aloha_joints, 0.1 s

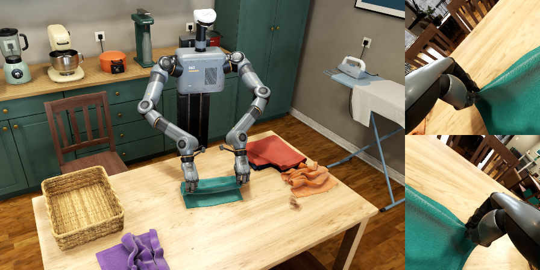R joints 45 36 -53 73 30 -55 49, 715 -183 835, 0 -1 -100, 100 0 0, 1, tips 17 32 123, 24 48 124, 6 51 126, -13 48 121. L joints 64 29 -81 68 37 -51 73, 714 52 836, 1 0 -100, -100 0 -1, 0, tips 16 -34 124, 24 -49 125, 6 -50 124, -13 -47 121. Torso joints 677. Base. Camera 1930 -471 1915, -82 22 -53, 24 97 3
[1.114, 0.512, -1.420, 1.192, 0.647, -0.898, 1.269, 0.00, 0.016, -0.034, 0.124, 0.024, -0.049, 0.125, 0.006, -0.050, 0.124, -0.013, -0.047, 0.121, 0.779, 0.629, -0.916, 1.279, 0.529, -0.954, 0.853, 0.01, 0.017, 0.032, 0.123, 0.024, 0.048, 0.124, 0.006, 0.051, 0.126, -0.013, 0.048, 0.121, 0.677, 0.000, 0.000, 0.000]

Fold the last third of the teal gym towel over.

[1.109, 0.456, -1.439, 1.083, 0.651, -0.840, 1.254, 0.00, 0.021, -0.069, 0.107, 0.022, -0.029, 0.115, 0.006, -0.040, 0.119, -0.012, -0.047, 0.121, 0.792, 0.585, -0.932, 1.185, 0.522, -0.899, 0.841, 0.00, 0.021, 0.065, 0.109, 0.022, 0.029, 0.114, 0.006, 0.038, 0.118, -0.013, 0.048, 0.121, 0.677, 0.000, 0.000, 0.000]
